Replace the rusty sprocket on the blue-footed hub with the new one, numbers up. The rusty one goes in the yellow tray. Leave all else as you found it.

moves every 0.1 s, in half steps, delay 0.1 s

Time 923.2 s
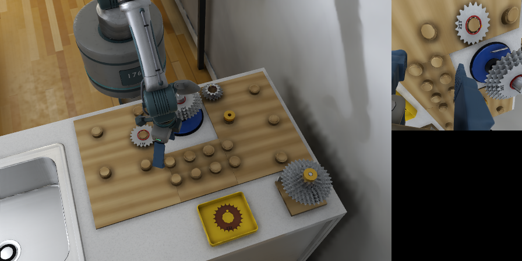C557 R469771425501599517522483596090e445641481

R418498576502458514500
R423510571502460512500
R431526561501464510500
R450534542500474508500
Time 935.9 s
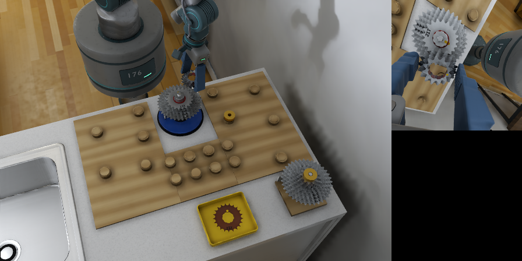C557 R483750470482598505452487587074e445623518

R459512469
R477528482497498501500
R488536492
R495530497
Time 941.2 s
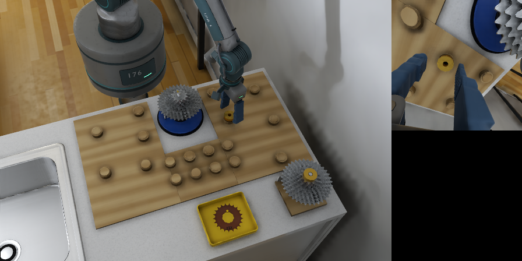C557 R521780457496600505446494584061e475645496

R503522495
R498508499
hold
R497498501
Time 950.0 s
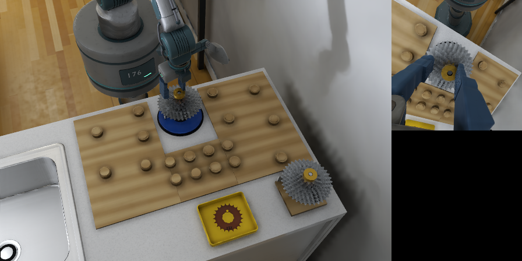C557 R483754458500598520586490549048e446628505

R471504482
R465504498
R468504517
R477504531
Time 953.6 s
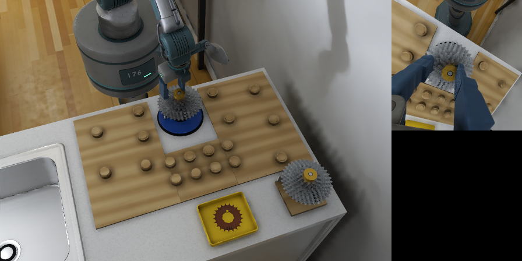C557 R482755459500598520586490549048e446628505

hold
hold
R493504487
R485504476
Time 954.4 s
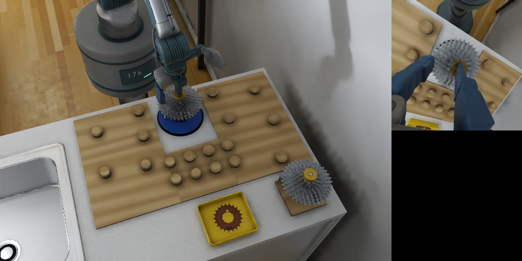C557 R478755455501598520586489549048e444627505

R491504538
R510504537
R526504523
R535504507
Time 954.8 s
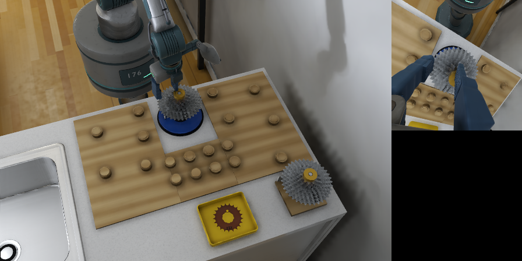C557 R477755461500598519586490549048e444626508

R530504486
R518504474
R501504469
R485504469
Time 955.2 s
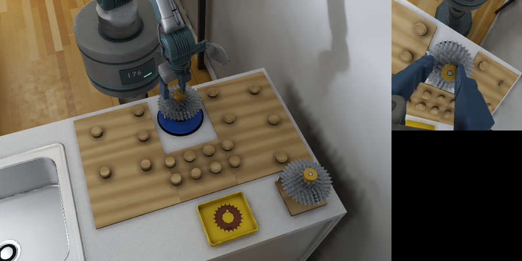C557 R483755458500598520586490549048e446628504

R470504480
R462504496
R465504515
R471504530
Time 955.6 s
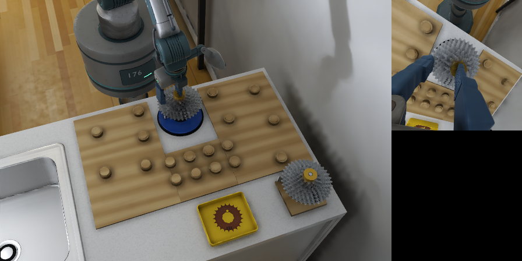C557 R478755455501598520586489550048e444627505

R490504537
R507504535501498503505
R518500523492484498500
R524494510485470494500
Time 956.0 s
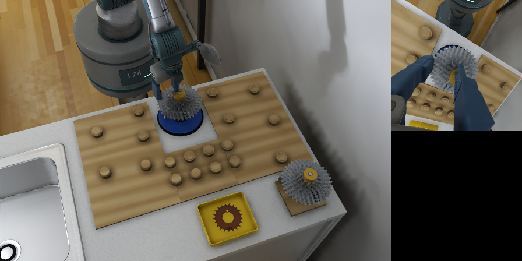C557 R477755460500598518585490551051e443626509

R532492500480464491500
R535494495481466489500
R524500496488478493500
R511506497
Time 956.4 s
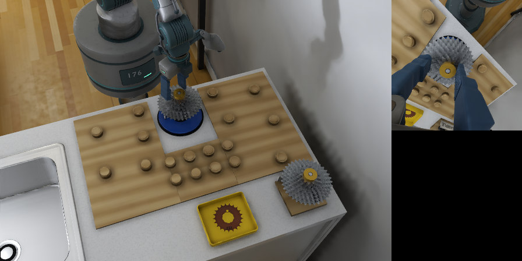C557 R484755460504600505569494572053e443624514

R501514499
R496516499
R493512499
R494504497
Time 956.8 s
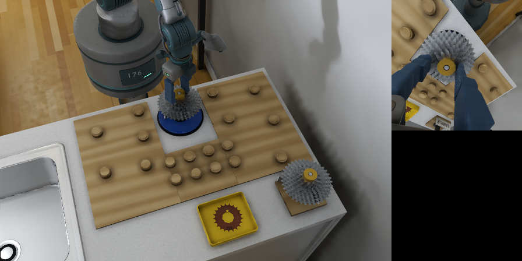C557 R485758460504600504569494573053e445625511

R496500499
hold
hold
R497498500500500500469
hold
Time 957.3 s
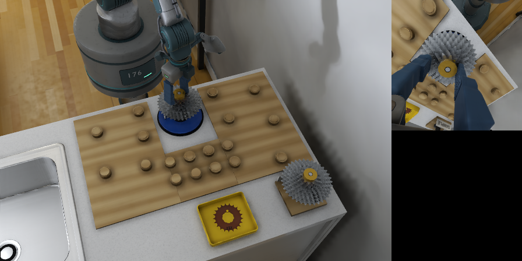C557 R484758459504600504569494573053e445625511

hold
hold
hold
hold
R499498499500508500500
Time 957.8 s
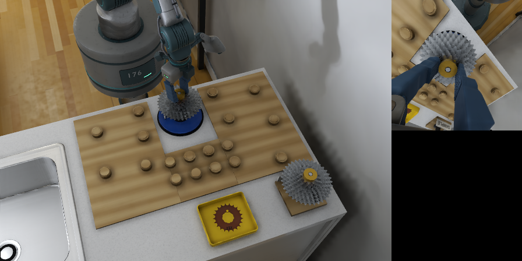C557 R484758459504600504569494573036e445625511

R500498497500520500500
R501498496500528500500
R501498496498532499500
R501498496498532499500
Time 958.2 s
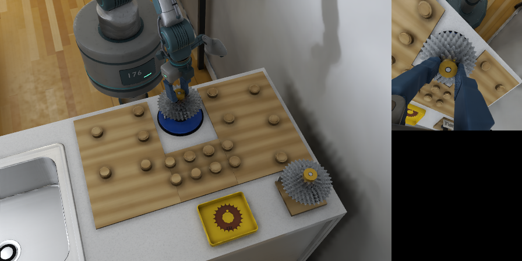C557 R485758458505600504579494561035e445626510

R501498496500534500500
R501498498500530500500
R499498497498522499500
R496498503500492500500
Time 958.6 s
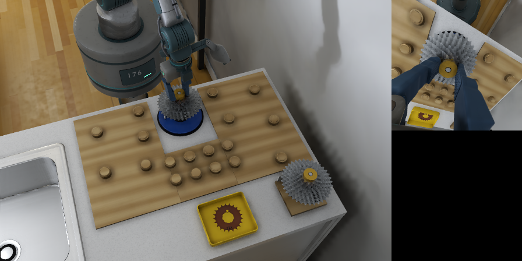C557 R485758458505600503590494544036e445626510

hold
hold
hold
hold
R496498503500500500532
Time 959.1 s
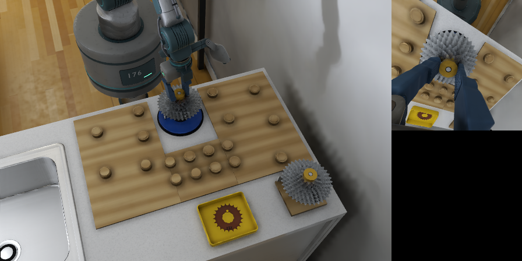C557 R485758458505600503587494549035e445626511

hold
hold
hold
hold
R497498501
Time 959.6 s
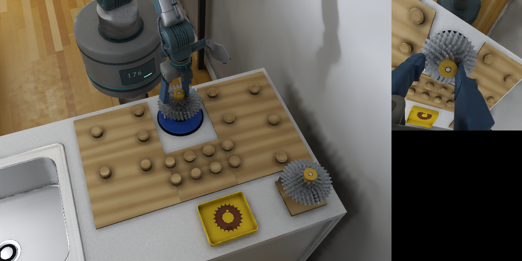C557 R485758458505600503587494549067e445625511

R499488502500500500523
R503472504
R504444505
R505416507
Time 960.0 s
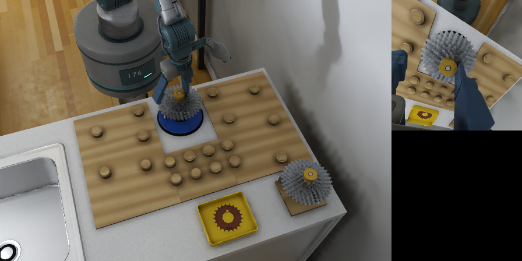C557 R486754458505600503587494549090e443624514

R505410507
R504430505
R504458502
R502482501
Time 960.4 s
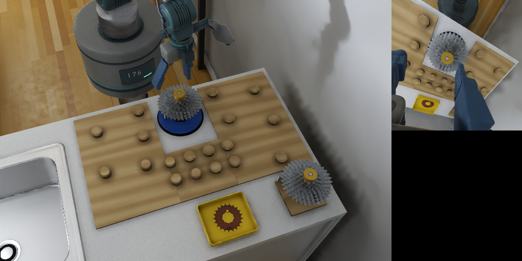C557 R487738459506600503587494549090e438621522

hold
hold
hold
hold
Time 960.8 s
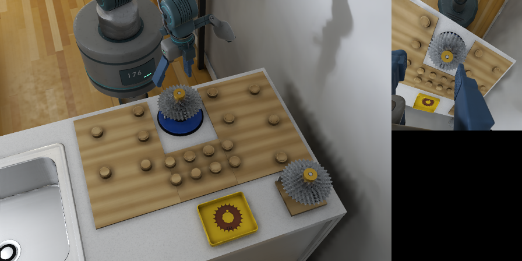C557 R487737459505600503587494549090e438621522

hold
hold
hold
hold
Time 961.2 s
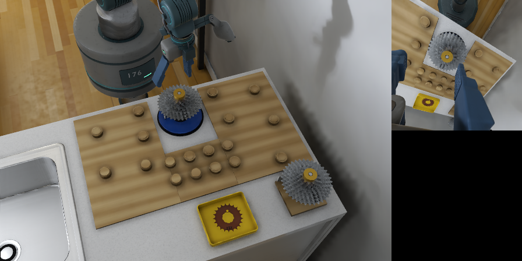C557 R487737459505600503587494549090e438621522

hold
hold
hold
hold
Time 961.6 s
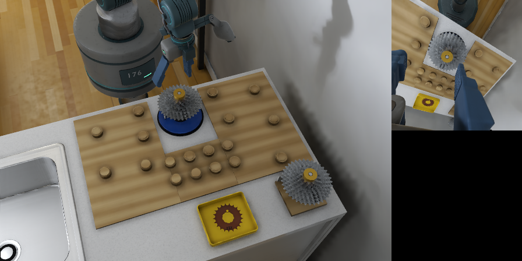C557 R487737459505600503587494549090e438621522

done
